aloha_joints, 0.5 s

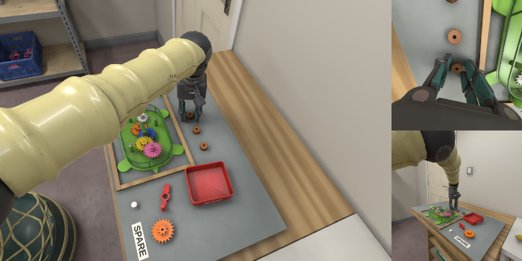R joints 119 23 48 74 -55 -73 -26, 907 -155 38, 1 0 -100, -88 47 -1, 32. Torso joints 462. Camera 668 -559 594, 32 49 -81, 88 -48 6
[2.083, 0.400, 0.846, 1.288, -0.958, -1.273, -0.460, 0.29, 0.462]

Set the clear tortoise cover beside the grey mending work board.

[2.143, 0.390, 0.815, 1.288, -0.900, -1.288, -0.201, 0.29, 0.462]
